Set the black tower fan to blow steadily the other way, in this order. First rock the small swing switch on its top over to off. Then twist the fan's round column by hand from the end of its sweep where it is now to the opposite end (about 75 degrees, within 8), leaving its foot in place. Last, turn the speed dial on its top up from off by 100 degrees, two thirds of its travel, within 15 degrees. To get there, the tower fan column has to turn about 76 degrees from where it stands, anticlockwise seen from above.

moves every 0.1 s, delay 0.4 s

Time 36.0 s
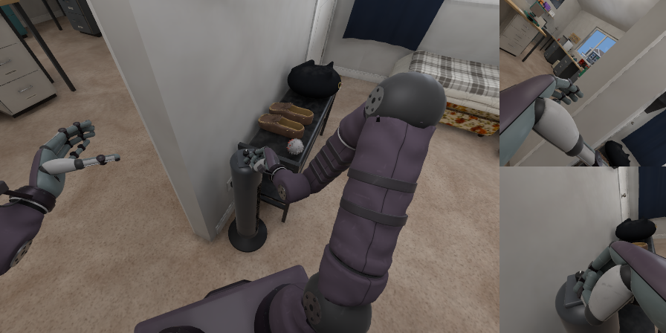C550 R498655387428557539530475592000t522547589i516542641m506535580r491533570l478531562e559550320 L415587341568506573573510432114t515524637i521391641m504391641r487390636l472389618e423534218

R505484503492513505500e495484478
R505488503494510504500e485485481
R505492503495508503500e474485484
R504495502495507503500e465486486
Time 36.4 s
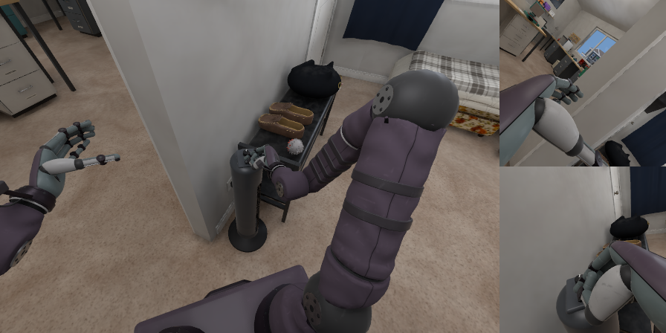C550 R498651387430557542538480590000t522547589i516543641m506535580r491533570l478531562e559547316 L415587341568506573573510432114t515524637i521391641m504391641r487390636l472389618e423534218

R505494503496507503500e458485484
R506493505495508503500e452486481
R509490508495510504500e447486477
R511489509494512504500e448489475
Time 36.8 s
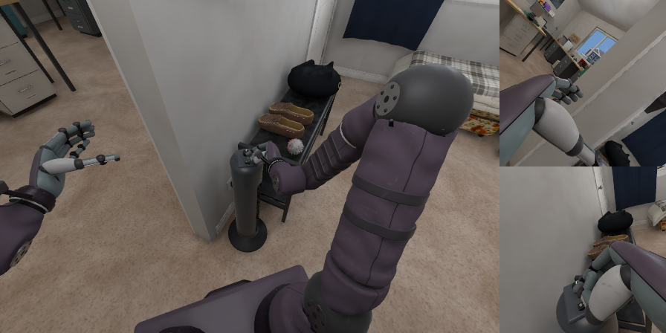C550 R498649387432557547550489586000t522547589i516543641m506535580r491533570l478531562e553544307 L413589340569506573572510431114t515524637i521391641m504391641r487390636l472389618e419536217

R509490508495510503500e462493480
Re478496488
hold
R501499500500501500500
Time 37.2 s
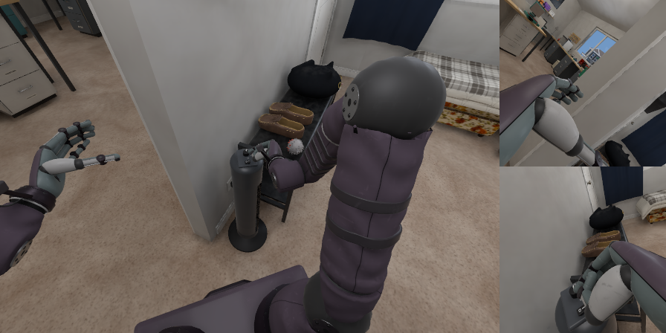C550 R502646391434557548557496582000t522547589i516543641m506535580r491533570l478531562e542538305 L415587341568506573573510432114t515524637i521391641m504391641r487390636l472389618e423534218

hold
hold
Rt500500503i499505501m500500501
R501499499t499494526i498529504m499504512r500500507l500500502
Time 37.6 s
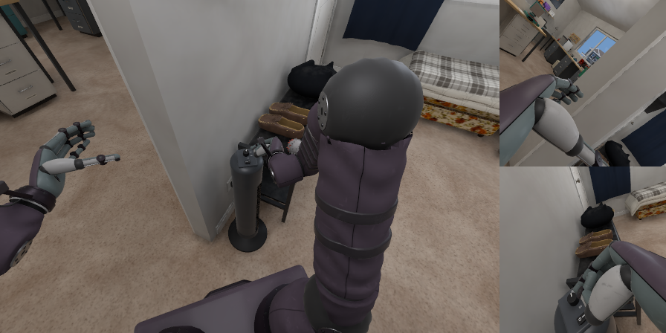C550 R504644393436558551562500578000t522547589i516543641m506535580r491533570l478531562e532536300 L415587341568506573573510432114t515524637i521391641m504391641r487390636l472389618e423534218

Rt497470547i497561498m498530540r499509531l499498518
Rt495435542i502575486m497569546r496549554l493523552
Rt495413502i503555482m499589525r492589542l489573551
Rt497438484i504525487r495583515l491596518
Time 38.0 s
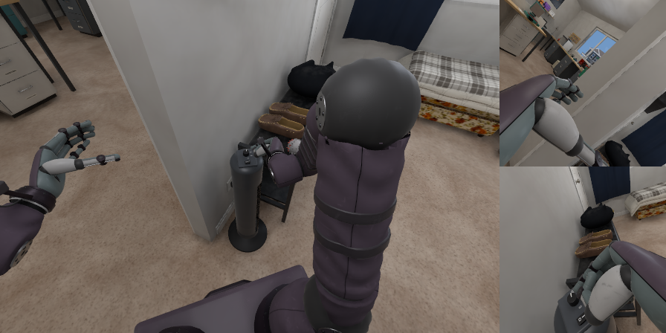C550 R504644393436557551563500578000t521547592i515546641m506535581r491532570l478531562e532536300 L415587341568506573573510432114t515524637i521391641m504391641r487390636l472389618e423534218

Ri504512492m501529494r502545496l495573485
Rt500490491i504506496m500509497r504518494l503528485
Rt500497496r503510496l503510491
R500503499r501507496l502505495
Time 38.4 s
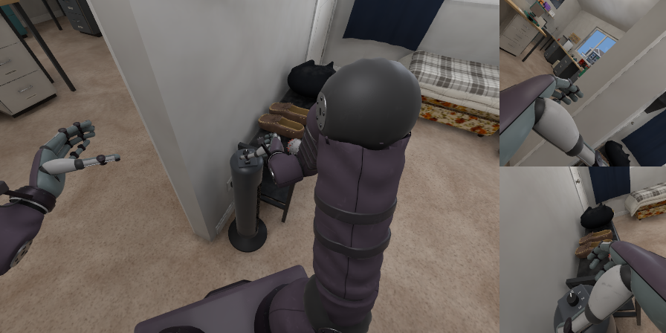C550 R504644393436557551563500578114t516469633i517626629m504617629r484601629l468580623e532536300 L415587341568506573573510432114t515524637i521391641m504391641r487390636l472389618e423534218

R500510498e481506506
R501520496e464512513
R501529495l500501499e451519519
R500535495e451525526
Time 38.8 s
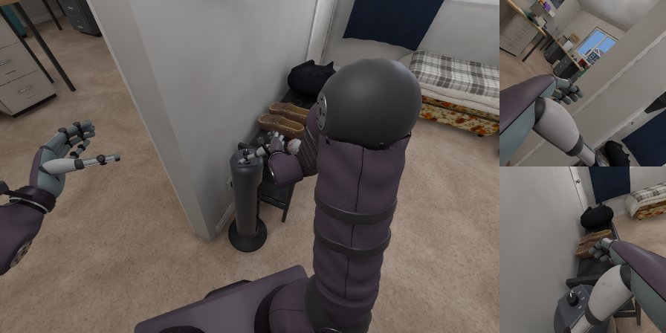C550 R504644393436557551563500578114t516452620i521633624m504633624r488633620l469631603e532536300 L415587341568506573573510432114t515524637i521391641m504391641r487390636l472389618e423534218

R500539496
R499540498
R499537500e464533529
R498532502e459534521
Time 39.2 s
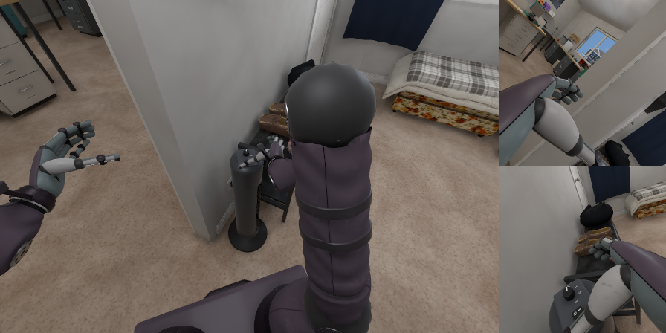C550 R504650392436557551563500578114t515452620i521633624m504634623r488635619l469634600e523539303 L415587341568506573573510432114t515524637i521391641m504391641r487390636l472389618e423534218

R498525503e454533511
R498516503e460528504
R499508502e474517500
hold
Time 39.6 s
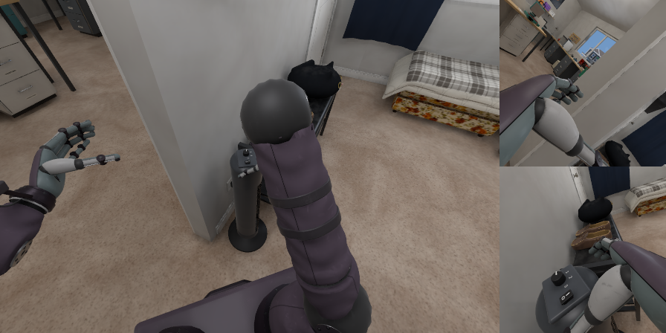C550 R502664391436557551563500578114t515452620i521633624m504634623r488635619l469634600e509549313 L414588341568506573573510432114t515524637i521391641m504391641r487390636l472389618e421535218

hold
hold
hold
Rt500508508i500488510m500488510r500488510l502488511
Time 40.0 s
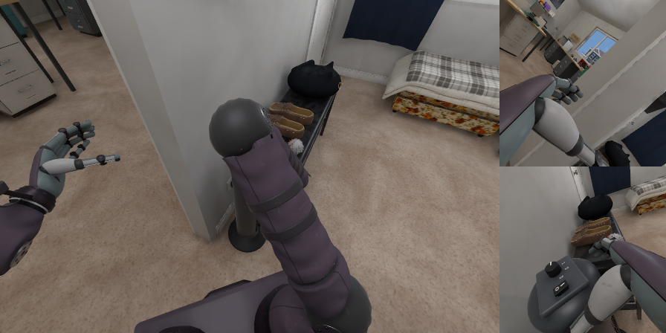C550 R502670392436557551563500578114t515452620i521633624m504634623r488635619l469634600e496559316 L414588341568506573573510432114t515524637i521391641m504391641r487390636l472389618e422535218

Rt500512511
Ri500487510m500487510r500487509l502488510
Rt500501501i500487508m500487508r500487508l502488508
Rt500492492i500487507m500487507r500488507l501489507
Ri500487504m500487504r500489505l501490506
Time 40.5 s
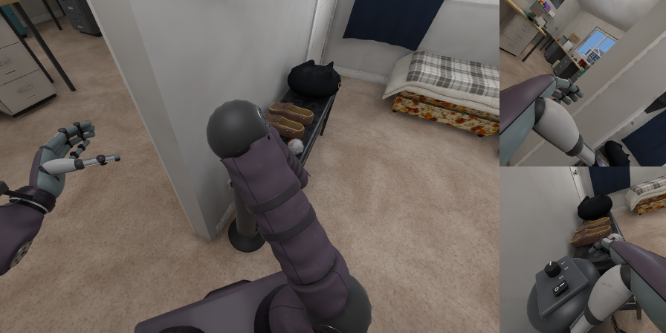C550 R502670392436557551563500578114t515454622i521631626m504631626r488632621l469631603e495559315 L414589341568506573573510432114t515524637i521391641m504391641r487390636l472389618e421535218

Ri500488501m500488501r500488502l501490504
Ri500499500m500488500r500489501
Rt500500501i500498500m500500501r500494500
Rt500503503i500497502m500501501
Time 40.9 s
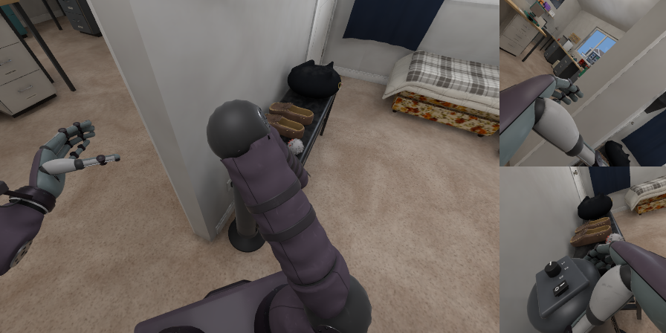C550 R502670392436557551563500578114t515458627i521612639m504612639r488613634l472613617e495559315 L414589341568506573573510432114t515524637i521391641m504391641r487390636l472389618e421535218

Rt500506504i500493501m500499500
Rt500508506i500491502m500496500
Rt500507505
hold
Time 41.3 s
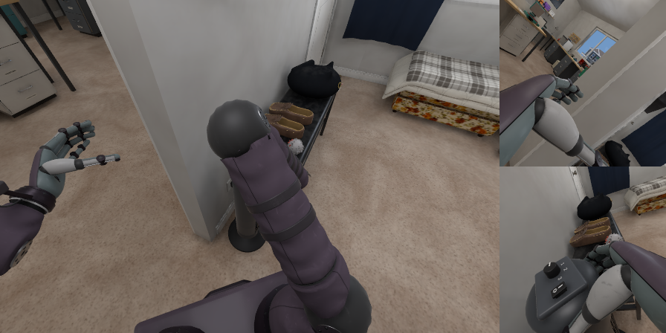C550 R502670393436558551563500578114t515453621i521607640m504603640r488600636l473603621e495559315 L414589341568506573573510432114t515524637i521391641m504391641r487390636l472389618e421535218

R500500500500497500500t499504502i500491501
R501500501500493500500
R501500504500487500500
R502500506500482500500
R502500507500478500500
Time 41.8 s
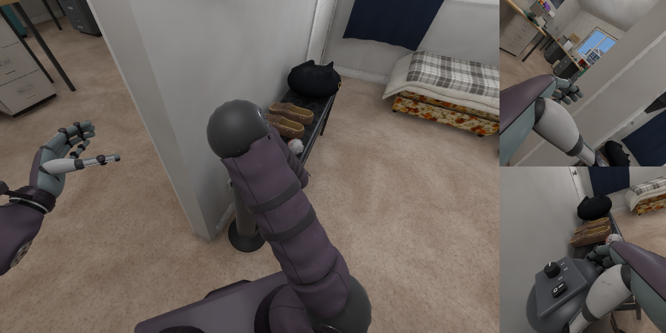C550 R502670393436557551563500578114t515458626i521606641m504604641r488600636l473603621e495559315 L414589341568506573573510432114t515524637i521391641m504391641r487390636l472389618e421535218

R502500507500476500500
R502500507500476500500
R501500508500476500500
R501500508500476500500
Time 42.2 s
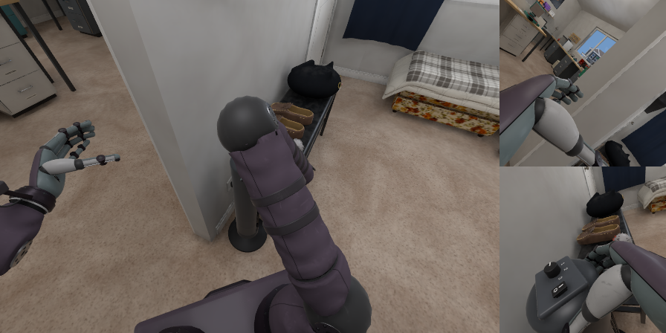C550 R504669393430558542552500586114t515457624i521606640m504604641r488600636l473603621e500559319 L415587341568506573573510432114t515524637i521391641m504391641r487390636l472389618e423534218

R500500508500475500500
R500500508500475500500
R499500508500476500500e509521520
R499500507500476500500e507522519
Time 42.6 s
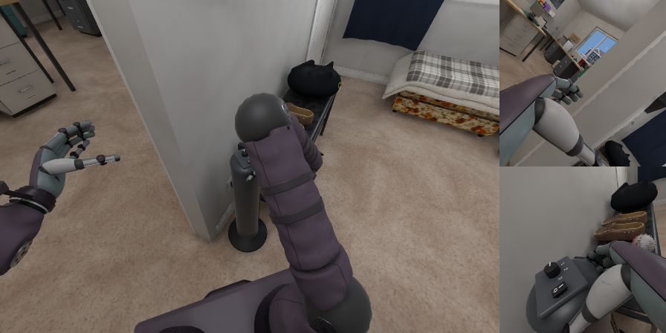C550 R504669395422558523528500596114t515457624i521606640m504604641r488600636l473603621e507562327 L415587341568506573573510432114t515524637i521391641m504391641r487390636l472389618e423534218

R498500507500476500500e506523518
R498500507500476500500e507524518
R497500507500476500500e508524517
R497500507500476500500t500504503e508525517
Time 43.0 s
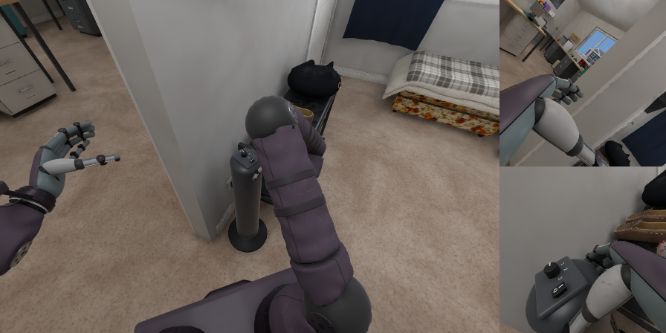C550 R504669397418558501501500600114t515457624i521606640m504604641r488600636l473603621e511567333 L415587341568506573573510432114t515524637i521391641m504391641r487390636l472389618e423534218

R496500507500476500500e508526516
R496500506500476500500e508527516
R495500506500476501500e509527515
R495500505500478501500e507526513
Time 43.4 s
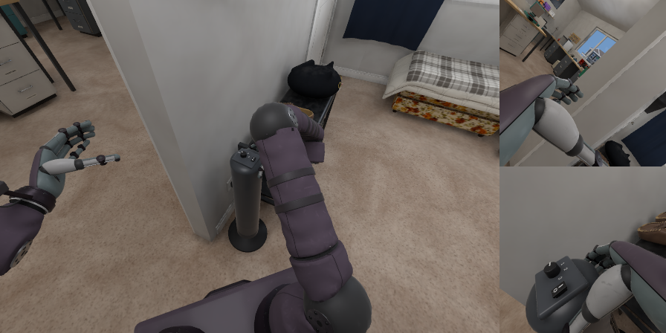C550 R502670398421558479475500597114t515457624i521606640m504604641r488600636l473603621e512576339 L414589341568506573573510432114t515524637i521391641m504391641r487390636l472389618e421535218

R496500504500481500500
R497500502500486500500
R498500500500491500500
Rt500503502
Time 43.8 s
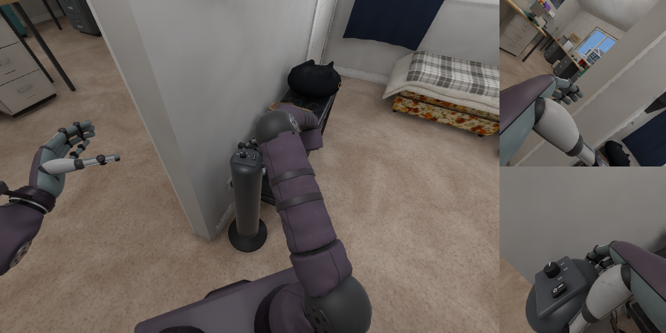C550 R501670400429557459450500587114t515457625i521606640m504604641r488600636l473603621e514584344 L414588341568506573573510432114t515524637i521391641m504391641r487390636l472389618e421535218

hold
hold
hold
R501500499t498501501i500495501m500498500
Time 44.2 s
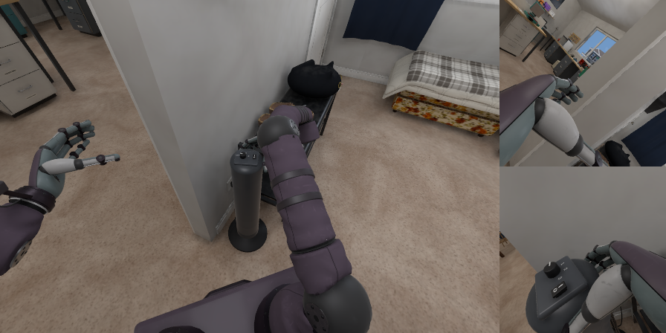C550 R500670400436557449437500578114t515457625i521606640m504604641r488600636l473603621e516590347 L414588341568506573573510432114t515524637i521391641m504391641r487390636l472389618e422535218

R502500499t499500500i500499500m500499500
Rt501500500i500502500m500502500r500502500l500502500
R503499499t501500500i500504500m500504500r500505500l500504500
R503499500t500499499i500516492m500517493r500517496l499511495
R504498500t500497497i500523483m500525484r500529485l497524484
R504491501t500496497i500517487m500518487r500522486l497521484
R505483501t500497497i500511491m500511490
